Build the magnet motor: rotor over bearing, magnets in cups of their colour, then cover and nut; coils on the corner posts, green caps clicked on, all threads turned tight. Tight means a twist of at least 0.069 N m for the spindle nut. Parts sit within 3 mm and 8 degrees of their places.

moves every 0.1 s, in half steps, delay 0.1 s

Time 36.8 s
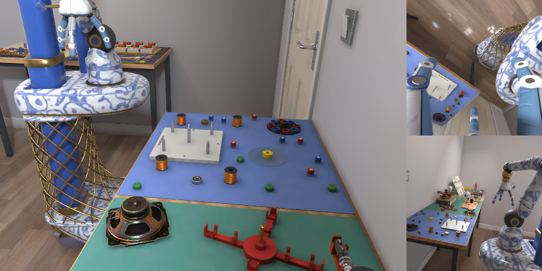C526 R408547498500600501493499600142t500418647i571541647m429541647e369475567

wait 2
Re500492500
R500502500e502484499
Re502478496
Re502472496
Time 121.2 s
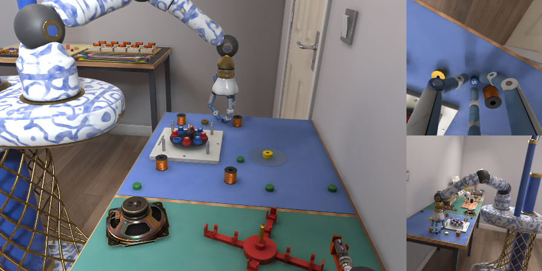C526 R521610522500600500599500483021t500481646i516509647m484509646e453504517

Rt500504500i495498500m504498500
Rt500504500i495498500m504498500
Rt500499500i500499500m502499500
R500500500t500503498i494496497m505497497
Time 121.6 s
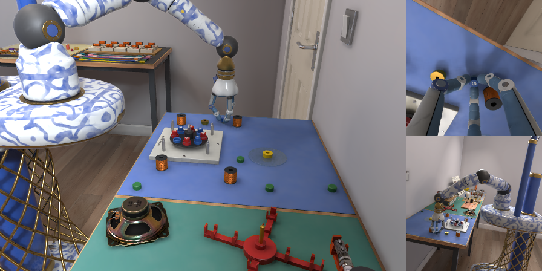C526 R521611522500600500599500483015t500485647i513508648m487508647e453504517

R498498498t500508496i489493493m510494494
R489486485500498500500t500512494i485492491m513492492
R476470465500496500500t500509496i488494493m510494494
R460460444498494500500t500507497i491495495m508496496
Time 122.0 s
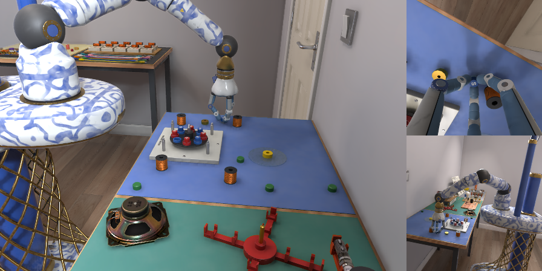C526 R519609519500600501599500484012t500485646i512507646m488507646e452499516

R449456429498494500500i490494495
R447456423498494500500t500508497i489493494m510495495e473430478
R445456421498494502500t500510496i488493493m511494494e472434476
R443456421498494502500t500510495i487492492m512493493e474436470
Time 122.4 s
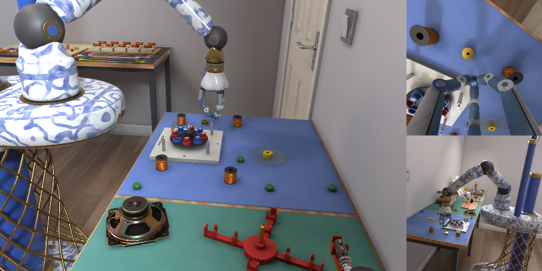C526 R508600504501600500599499489013t500485646i512507646m488507646e446483511

R445456421498494502500e474436464
R445458419498494502500e473440460
R445462417498494500500e475444457
R441476418e481452455
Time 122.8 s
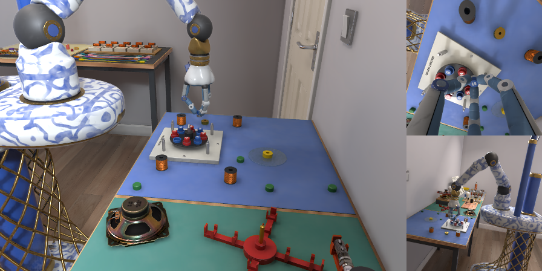C526 R495591487500600501600500494012t500486646i512507646m488507646e440469502

R441494418498496502500e495464456
R454524433498494502500e520490467
R467550452498494502500e541512477
R480554473498494502500
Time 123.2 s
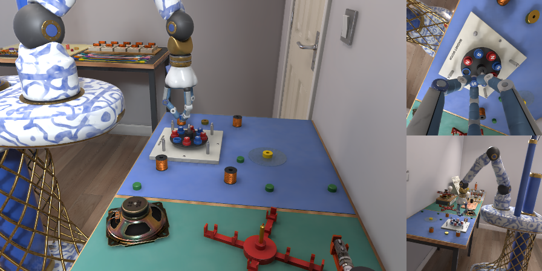C526 R484593471501600501600499498012t500486646i512507646m488507646e444466494

R491544491
R498524496500498500500
R500506498500498500500
Rt500508496i489493494m510494495
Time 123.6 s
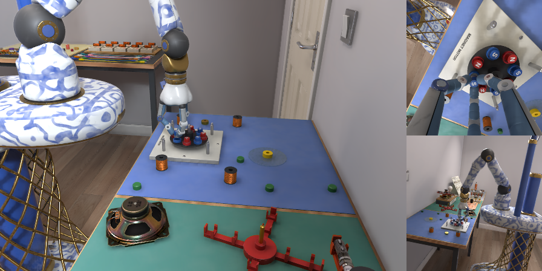C526 R482601469500600500600500500012t500486646i512507646m488507646e449469492

Rt500506497i491495495m507495496
hold
R500504502
R500508502t500507497m508496496
